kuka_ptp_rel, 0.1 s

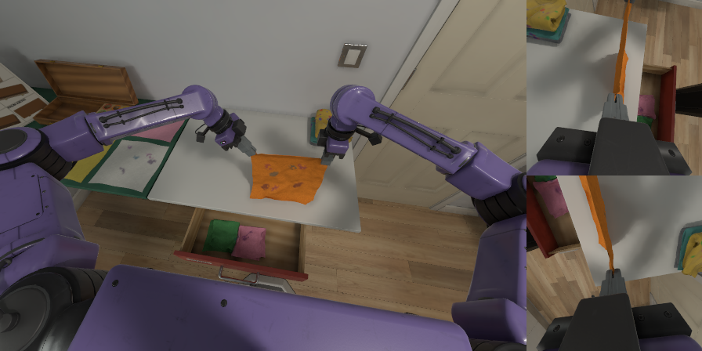R joints 86 38 96 98 -56 -115 9, 514 -129 1033, 3 -1 -100, 100 -1 3, 2. L joints 94 53 81 102 -45 -68 -33, 515 111 1032, 2 -57 -82, -100 1 -3, 2. Torso joints 817. Base. Head 9 57. Camera 119 10 1519, 53 8 -84, 15 -99 0

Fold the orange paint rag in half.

R: PTP_REL {A1 -1.16, A2 -1.44, A3 0.65, A4 -3.25, A5 -2.34, A6 1.05, A7 -2.76}
R: GRIP(3.7)
L: PTP_REL {A1 -1.20, A2 -2.08, A3 0.36, A4 -3.84, A5 0.43, A6 0.03, A7 -2.36}
L: GRIP(4.7)
SET_torso({t1 -0.9})
